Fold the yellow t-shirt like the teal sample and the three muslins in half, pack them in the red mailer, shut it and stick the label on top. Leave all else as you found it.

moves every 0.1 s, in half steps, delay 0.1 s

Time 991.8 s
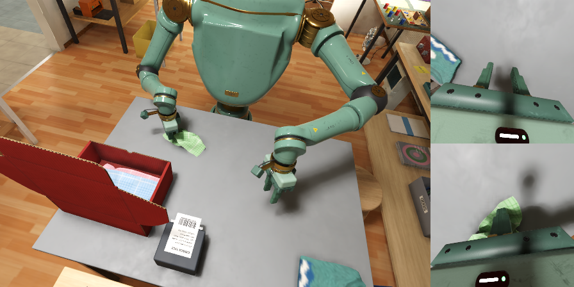C552 R469698409501600500463500593000e437664472 L557672333498598479476520595039e620612380

L446516554505518497490
L432520563505522497500
L435520563507522498495
L435520563508522496500
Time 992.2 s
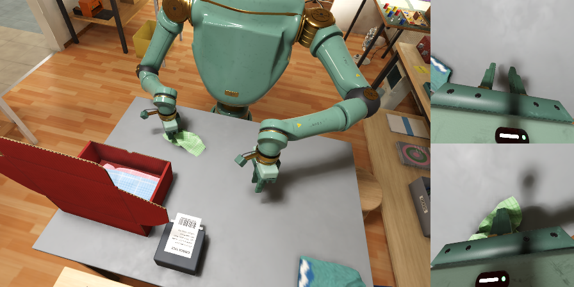C552 R469698409501600500463500593000e437664472 L544675346497599484491516598024e613614379

L435520563508522496495
L434520565507520498500
L435520563505520497495
L436518562505522497500
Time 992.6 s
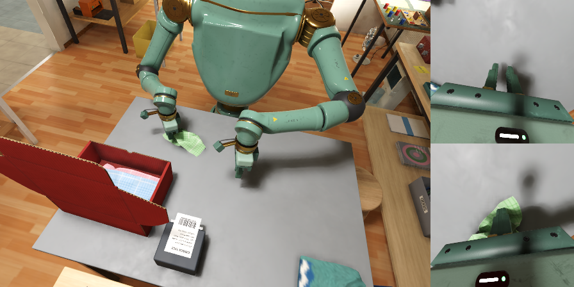C552 R469698409501600500463500593000e437664472 L530679359497599489507511599014e602617377

L435518563507522498496
L435520563507522498500
L437520564507520498500
L437520564507520498500
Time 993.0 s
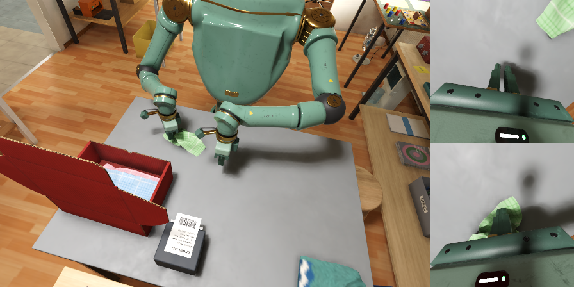C552 R469698409501600500463500593000e437664472 L516683373498600494523506597010e589620378

L436518562507522498490
L435518563507522498500
L441518560507520498500
L462512536504512498500
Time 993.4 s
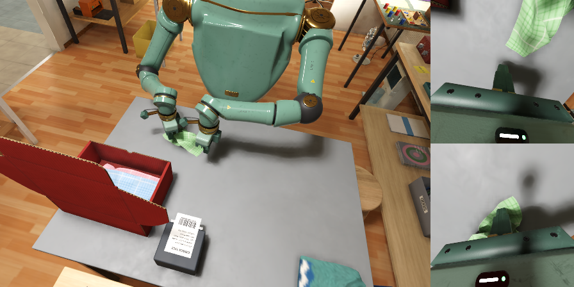C552 R469698409501600500463500593000e437664472 L504686385500600499536501593000e578622380

hold
L500502500
hold
hold
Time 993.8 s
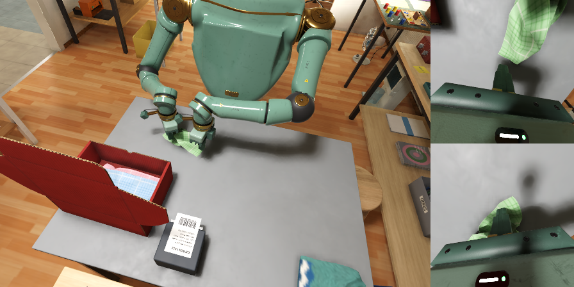C552 R468698409501600500463500593000e437664472 L501687388500600500540500592000e572623382

hold
L492520504
L485536509
L483542512
L484540510
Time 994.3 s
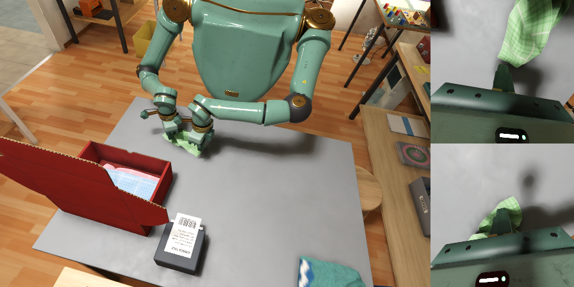C552 R468698409501600500463500593000e437664472 L499691389500600500540500592000e570626384

L489534507
L495524503
L498520499
L498518499
